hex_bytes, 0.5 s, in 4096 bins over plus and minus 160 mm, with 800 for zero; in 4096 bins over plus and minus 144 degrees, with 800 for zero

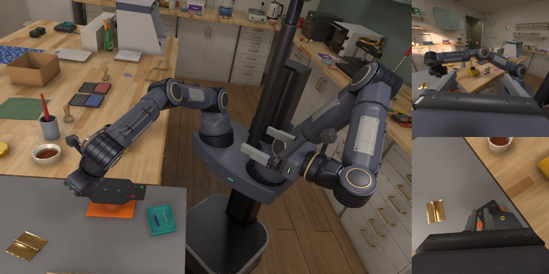R -282 611 522, -45 87 22, 45 0 89, 15. L 185 361 512, -74 7 67, 67 3 74, 110. Camera 702, 8 59 81, 99 -14 0

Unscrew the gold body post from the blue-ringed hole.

8058047FA7F57FF811FFF800800800800800800000
